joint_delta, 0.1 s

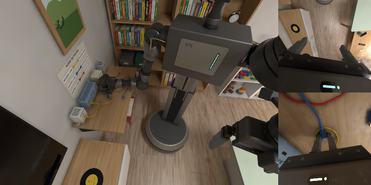R joints 5 3 63 91 30 -95 -104, 244 -590 14, 11 2 -99, -19 98 0, 21. L joints 137 -6 -143 54 -84 69 129, 590 143 636, 0 0 -100, 0 100 0, 110. Torso joints 929. Base. Camera 754 -43 969, -56 -26 -79, -42 91 0

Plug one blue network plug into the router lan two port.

R497498519505493497487500 B500500500
